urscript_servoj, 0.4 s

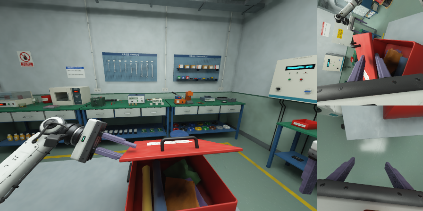R joints 112 97 -86 114 -81 115 -58, 297 -484 1022, 0 0 -100, 97 -23 0, 100. L joints 61 31 -33 83 -62 86 -115, 487 39 1109, -16 -93 -33, -41 37 -84, 33. Torso joints 332. Base. Head -8 14. Camera 163 -13 1352, 96 -13 -24, -14 -99 0
servoj([1.9628, 1.6931, -1.5017, 1.9869, -1.4220, 2.0048, -1.0153]) # right
rq_move(57) # right
servoj([1.0668, 0.5328, -0.5736, 1.4562, -1.0818, 1.4944, -2.0016]) # left
rq_move(190) # left
set_torso([0.332])
set_base([0.000, 0.000, 0.0000])
set_head([-0.1392, 0.2432])

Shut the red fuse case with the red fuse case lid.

servoj([1.9629, 1.6944, -1.5016, 1.9878, -1.4225, 2.0047, -1.0158]) # right
servoj([0.9798, 0.5967, -0.5867, 1.6374, -1.1612, 1.4583, -2.0789]) # left
rq_move(182) # left
set_base([0.000, 0.000, -0.0001])
